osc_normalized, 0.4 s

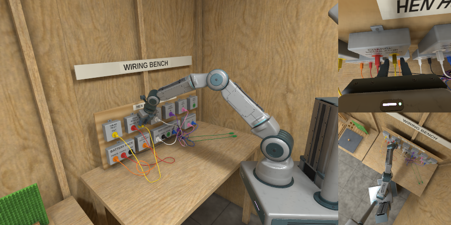R 720 -315 240, 44 -37 -82, -65 -76 0, 31. Base. Camera 450 763 658, 9 -95 -31, -100 -8 -5

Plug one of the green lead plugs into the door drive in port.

[-0.396, 0.005, 0.161, 0.000, -0.001, -0.220, 0.44, 0.000, 0.000, 0.000]
